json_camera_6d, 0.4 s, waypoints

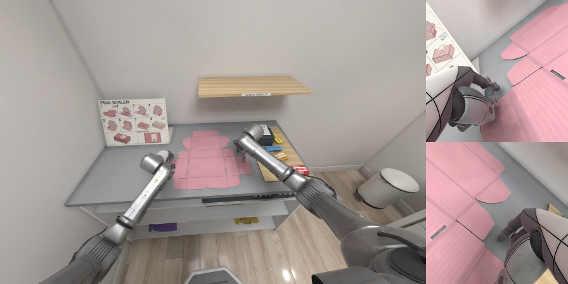R 167 81 868, 3 86 51, -14 -50 85, 56, tips 11 2 134, 16 100 136, 7 47 80, -11 43 71. L -262 132 852, -1 61 79, 6 79 -61, 0, tips 27 -85 102, 31 -114 134, 5 -44 70, -11 -41 63. Base. Head -7 42. Camera 680, 0 -74 -68
{"right": {"position": [0.167, 0.081, 0.868], "rotation": [-0.990, 0.098, -0.106, -0.141, -0.500, 0.854], "gripper": 0.056, "thumb": [0.011, 0.002, 0.134], "index": [0.016, 0.100, 0.136], "middle": [0.007, 0.047, 0.080], "ring": [-0.011, 0.043, 0.071]}, "left": {"position": [-0.262, 0.132, 0.852], "rotation": [0.998, -0.041, 0.043, 0.058, 0.793, -0.607], "gripper": 0.000, "thumb": [0.027, -0.085, 0.102], "index": [0.031, -0.114, 0.134], "middle": [0.005, -0.044, 0.070], "ring": [-0.011, -0.041, 0.063]}, "base": [0.000, 0.000, 0.000], "head": [-0.120, 0.739]}

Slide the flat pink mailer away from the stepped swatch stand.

{"right": {"position": [0.166, 0.085, 0.872], "rotation": [-0.990, 0.098, -0.106, -0.141, -0.500, 0.854], "gripper": 0.056, "thumb": [0.011, 0.001, 0.134], "index": [0.016, 0.100, 0.136], "middle": [0.007, 0.047, 0.081], "ring": [-0.011, 0.043, 0.072]}, "left": {"position": [-0.261, 0.138, 0.857], "rotation": [0.998, -0.040, 0.043, 0.058, 0.793, -0.607], "gripper": 0.000, "thumb": [0.027, -0.085, 0.102], "index": [0.031, -0.118, 0.132], "middle": [0.005, -0.044, 0.069], "ring": [-0.011, -0.041, 0.063]}, "base": [0.000, 0.000, 0.000], "head": [-0.117, 0.740]}
